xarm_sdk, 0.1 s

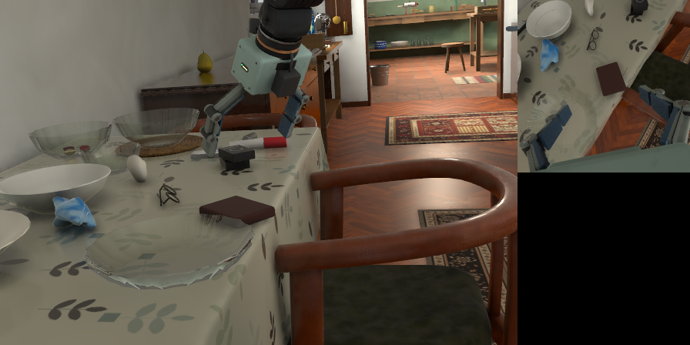R 168 -595 156, 2 -54 -84, -100 -5 0, 138. Camera 677 247 361, -51 -82 -25, -83 55 -9
arm.set_servo_cartesian([168.2, -594.7, 156.0, 179.8, -32.7, -87.0])
arm.set_gripper_position(850)

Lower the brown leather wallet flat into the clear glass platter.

arm.set_servo_cartesian([148.0, -637.6, 132.0, 180.1, -27.5, -85.2])
